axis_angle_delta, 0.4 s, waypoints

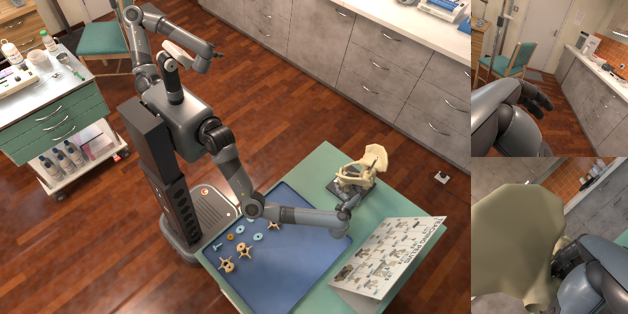R 419 -627 144, 56 82 -14, 83 -56 6, 44, tips 17 8 124, 25 65 124, 6 72 125, -16 80 121. L 457 240 355, 86 2 -51, 3 -100 0, 72, tips 17 -2 123, 28 -91 124, 6 -90 125, -17 -91 121. Base. Camera -391 -835 1389, 38 43 -82, 72 -69 -3

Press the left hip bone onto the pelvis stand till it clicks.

right position: 1.7 0.3 -1.7; rotation: 0.14 0.99 -0.06 0.1; gripper: 3.0; thumb: 0.3 3.9 -0.8; index: -0.2 -2.1 -0.8; middle: 0.0 -1.2 -0.4; ring: 0.0 -0.4 -0.1
left position: 0.0 0.0 0.0; rotation: -0.07 0.01 -1.00 0.5; gripper: 7.3; thumb: 0.0 0.0 0.0; index: 0.0 0.0 0.0; middle: 0.0 0.0 0.0; ring: 0.0 0.0 0.0
